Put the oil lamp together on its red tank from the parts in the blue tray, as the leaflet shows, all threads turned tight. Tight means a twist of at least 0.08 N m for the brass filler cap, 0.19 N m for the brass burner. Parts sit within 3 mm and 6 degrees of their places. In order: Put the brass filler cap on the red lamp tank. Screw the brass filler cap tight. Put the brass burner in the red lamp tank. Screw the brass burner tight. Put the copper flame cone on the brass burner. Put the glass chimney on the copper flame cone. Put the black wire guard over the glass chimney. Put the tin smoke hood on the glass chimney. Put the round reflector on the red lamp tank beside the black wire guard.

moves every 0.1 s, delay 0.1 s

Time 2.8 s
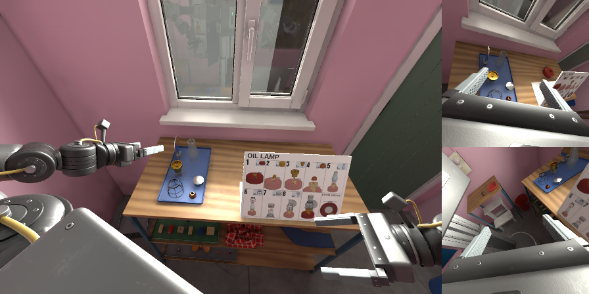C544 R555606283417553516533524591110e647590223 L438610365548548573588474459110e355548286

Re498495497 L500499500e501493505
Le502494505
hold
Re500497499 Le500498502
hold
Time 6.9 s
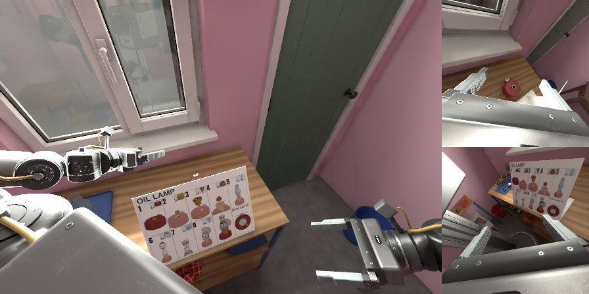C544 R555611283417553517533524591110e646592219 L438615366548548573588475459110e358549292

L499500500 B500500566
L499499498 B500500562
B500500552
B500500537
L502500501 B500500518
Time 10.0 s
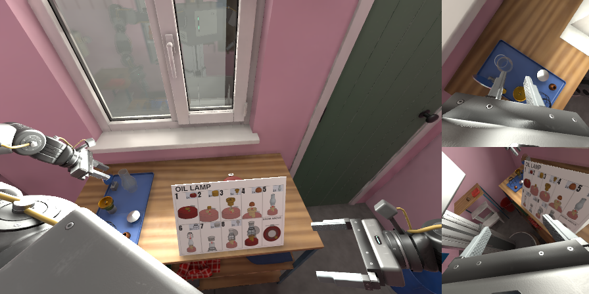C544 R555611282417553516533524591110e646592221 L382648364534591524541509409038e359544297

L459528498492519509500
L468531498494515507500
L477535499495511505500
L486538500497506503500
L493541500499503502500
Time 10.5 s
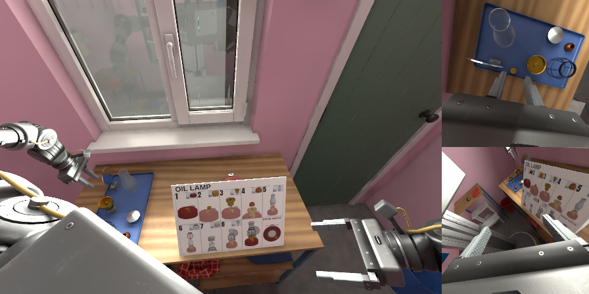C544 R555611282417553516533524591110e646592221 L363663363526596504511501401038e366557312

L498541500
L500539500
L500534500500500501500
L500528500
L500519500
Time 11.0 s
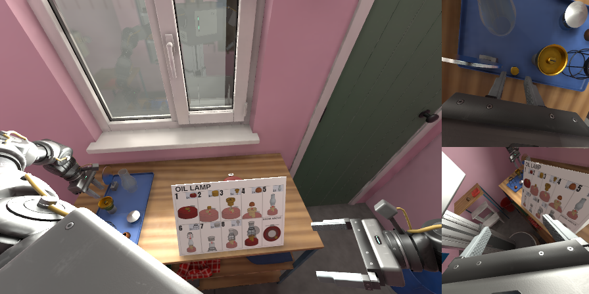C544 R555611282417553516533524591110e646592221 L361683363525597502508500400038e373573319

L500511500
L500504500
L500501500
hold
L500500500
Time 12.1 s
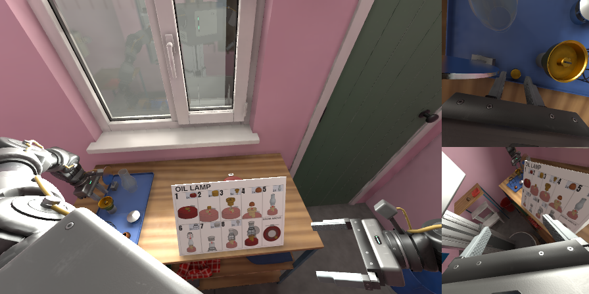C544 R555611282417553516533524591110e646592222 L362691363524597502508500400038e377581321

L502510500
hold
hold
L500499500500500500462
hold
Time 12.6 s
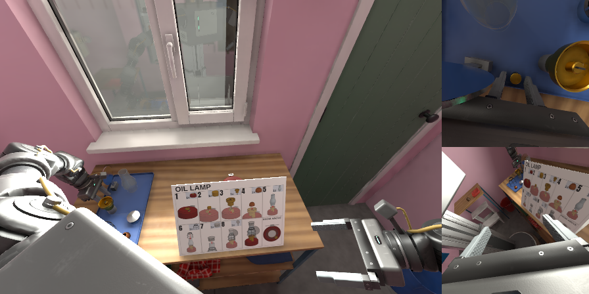C544 R555611282417553516533524591110e646592221 L363696363524597502508500400038e379585321

hold
L501500500
hold
hold
hold
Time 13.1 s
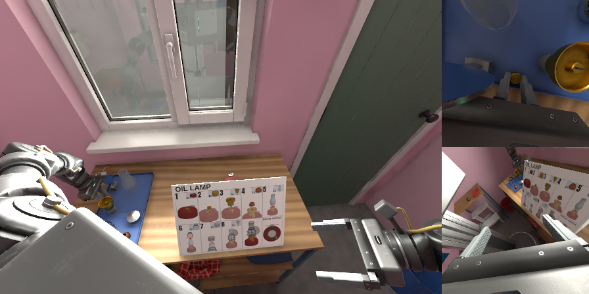C544 R555611282417553516533524591110e646592221 L363696363524597502508500400022e379585321

hold
L499494500
L498487500
L496475499
L496465499
L494458499
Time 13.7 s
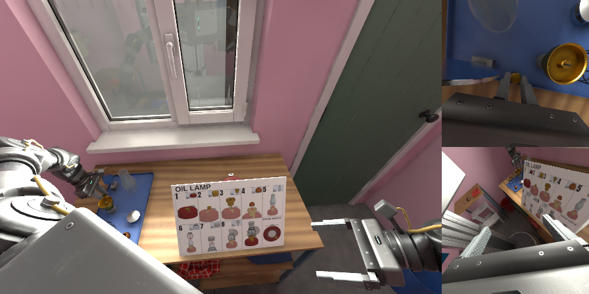C544 R555611282417553516533524591110e646592221 L361686363524597502508500400022e374576319

L495456498
L496457498
L500459499
L511469501500499500500
L524478501
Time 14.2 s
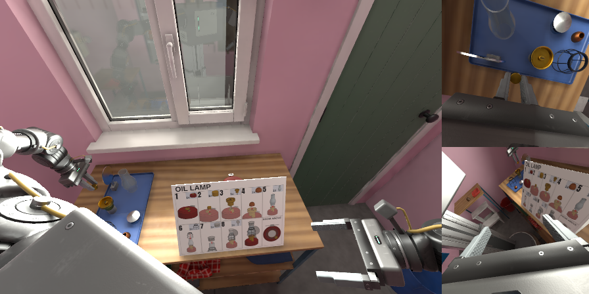C544 R555611282417553516533524591110e646592221 L360667363524597502509500400022e368562315

L539489502500498499500
L549495503500498499500
L556499503500498500500
L558500503500498500500
L558501503500497500500
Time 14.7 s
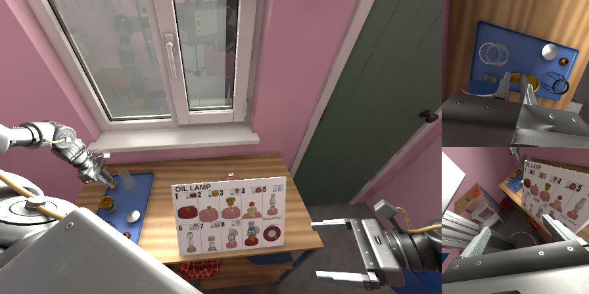C544 R555611282417553516533524591110e646592221 L383663364523597503512501401022e366556312

L558501504
L557502503500498499500
L557503503499498499500
L557503503500497500500
L557503503500498500500
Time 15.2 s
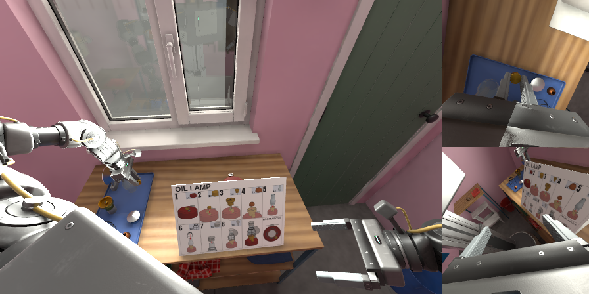C544 R555611282417553516533524591110e646592221 L416664366524597504517500401022e371563319

L557504503500498500500
L557505503500498500500e524519524
L557506503500498500500e528518526
L556505503500498500500
L557506503500497500500
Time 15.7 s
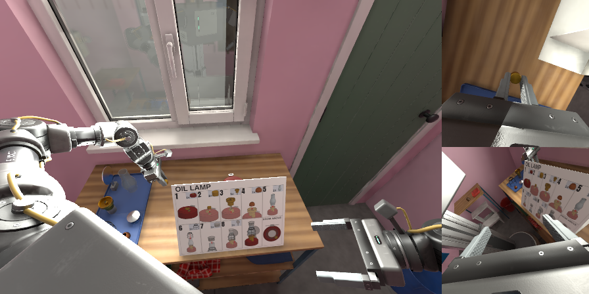C544 R555611282417553516533524591110e646592221 L442666367524597505520500402022e381571329

L557507503500497500500
L557507503
L556507503500498500500
L556508503500498500500
L557508503501497500500
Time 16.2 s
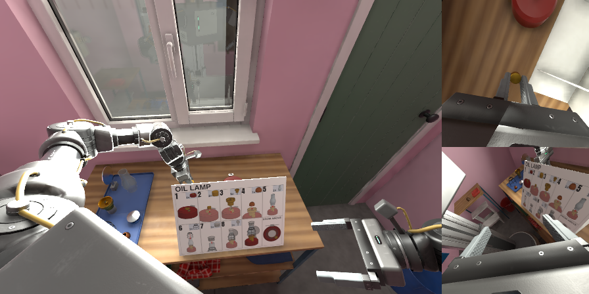C544 R555611282417553516533524591110e646592221 L471670369523597506525500403022e400581341

L556509503
L556509502500498500500
L556509503500498500500
L555509503501497500500
L555510503
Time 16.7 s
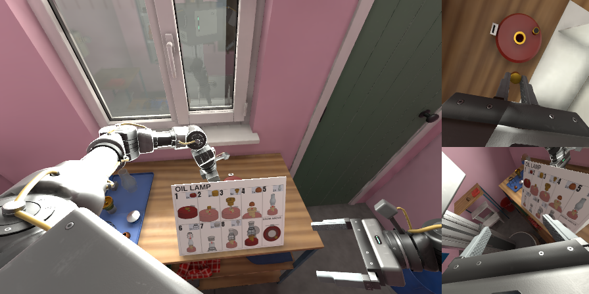C544 R555611282417553516533524591110e646592221 L500675371523597507528500404022e426590348

L552510502500498500500
L544508502500498500500
L536507502
L524505501501499499500
L514502500
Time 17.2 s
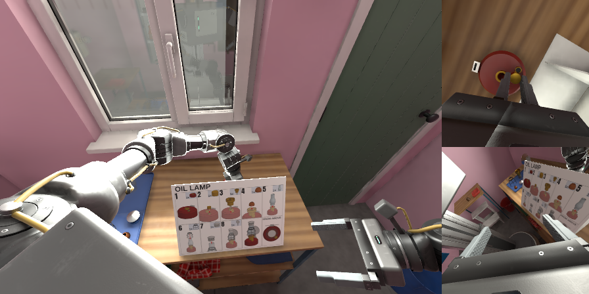C544 R555611282417553516533524591110e646592221 L524680372523597507531500405022e451594349

L506501500
L502500500500499500500
L500500500
hold
hold
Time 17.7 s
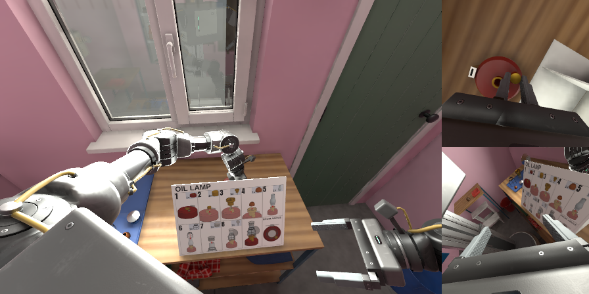C544 R555611282417553516533524591110e646592221 L526680372523597508533500406022e455595348

L499501500
L499503500
L499504499
L499503499
L500504500
L500506500
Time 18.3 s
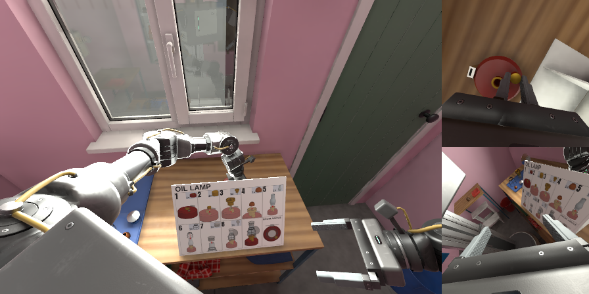C544 R555611282417553516533524591110e646592221 L526681372523597508533500405022e455595348

L500505500
L500503500
hold
L500501500
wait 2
L500501500500500500510
hold
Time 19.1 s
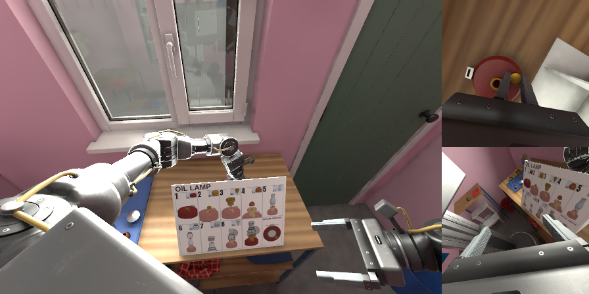C544 R555611282417553516533524591110e646592222 L526683372523597508533500406022e455596348

hold
hold
L500500500500500502500
L500500500499500505500
L501500500497500509500
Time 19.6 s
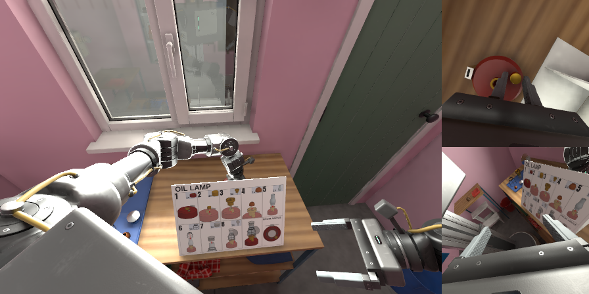C544 R555611282417553516533524591110e646592221 L526684372522597508533500406032e456596348

L500500500495500513500
L501499500495500514500
L500499500496500512500
L500498500497489508500
L499499500499468503500
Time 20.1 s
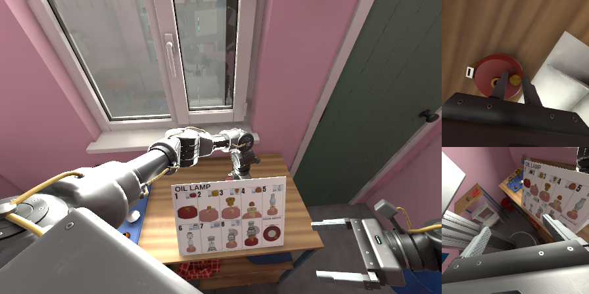C544 R555611282417553516533524591110e645592221 L526684372503600501533500405032e474592346

L499499500500453501500
L499501500500447500500
L500500500500446500500
L500500500500446500500
L500500500500447500500
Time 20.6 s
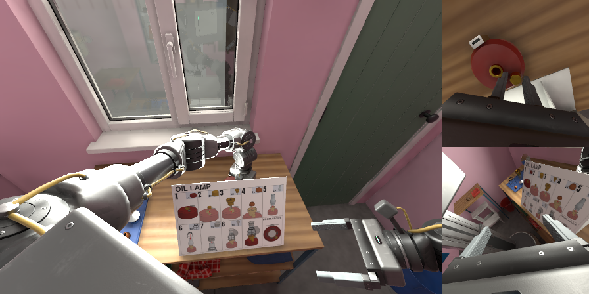C544 R555611282417553516533524591110e646592221 L526683372500600500593500463032e477595343

L499500499500446501500
L500500500500447501500
L500500500500446500500
L500500500500446500500
L500500500501447500500
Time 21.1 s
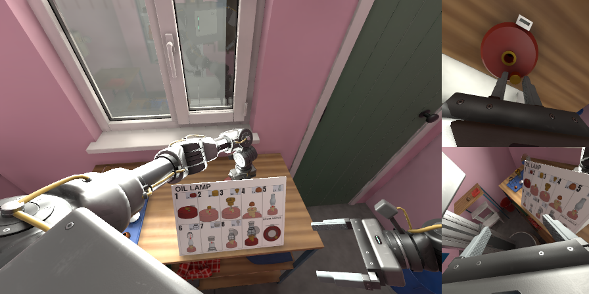C544 R555611282417553516533524591110e646592221 L526683372500600500588500547032e477598342

L500500499500446500500
L500500500500446500500
L500500500500447500500
L500500500500447500500
L500500500500458500500
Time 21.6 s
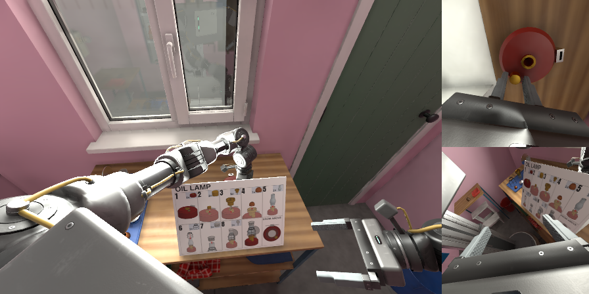C544 R555611282417553516533524591110e646592221 L526683372500600500512500599032e477601340

L500500499500478500500
L500500500
hold
L500500500500500500469
hold
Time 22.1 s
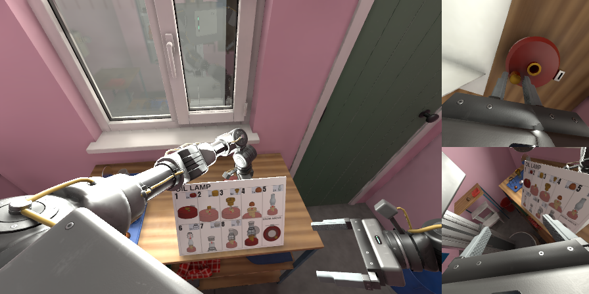C544 R555611282417553516533524591110e646592221 L526683372500600500474500596032e477603339

hold
hold
hold
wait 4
L499501500
L499502500500511500500
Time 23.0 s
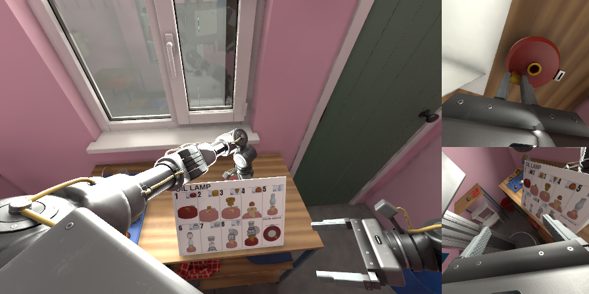C544 R555611282417553516533524591110e646592221 L526683372500600500474500597022e477603339

L499502500500532500500
L499502500500547500500
L499502500500553501500
L499502501500553501500
L499502501500553500500
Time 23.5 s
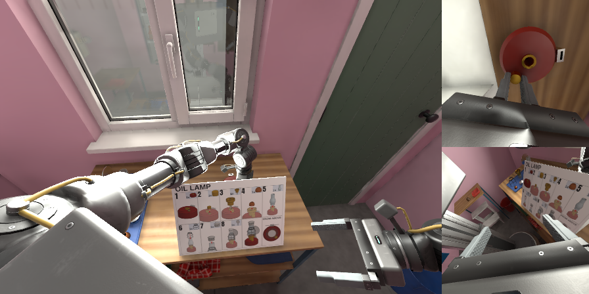C544 R555611283417553516533524591110e646592222 L526683372500600500530500595022e477601340

L500502501500554500500
L500502500500553500500
L500502500500553500500
L500502500500553500500
L500502500500554500500
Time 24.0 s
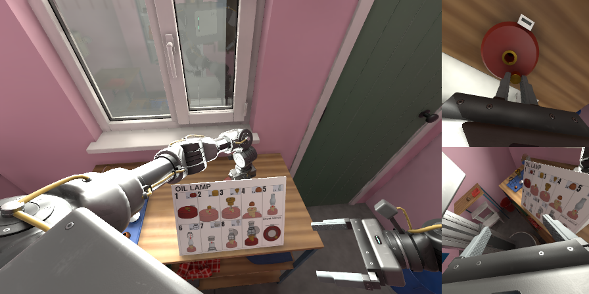C544 R555611282417553516533524591110e646592222 L526683372500600500595500532022e477597342

L500502500500554500500
L500502500500553500500
L500502500500553500500
L500502500500553500500
L500502500500553500500
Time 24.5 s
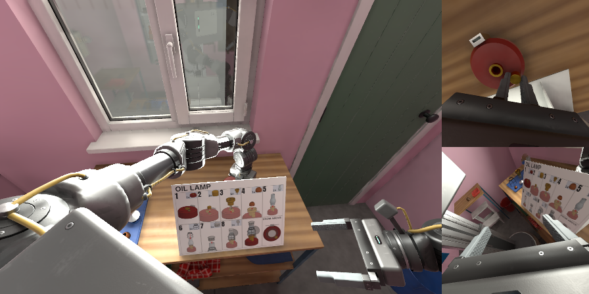C544 R555611282417553516533524591110e646592222 L526684372500600500581500441022e478593344

L500502500500553500500
L500502500500553500500
L500502500500553500500
L500502500500553500500
L500502500500553500500
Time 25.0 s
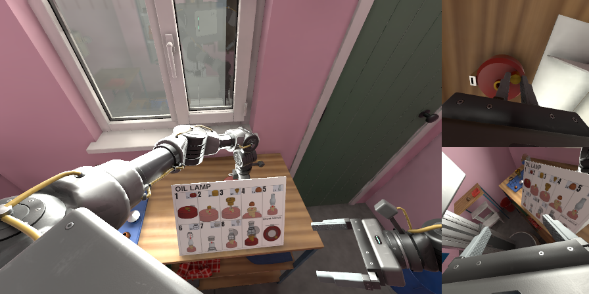C544 R555611283417553516533524591110e646592222 L526684372500600500499500400022e478589346

L500502500500553500500
L500502500500542500500
L500502499500522500500
hold
hold
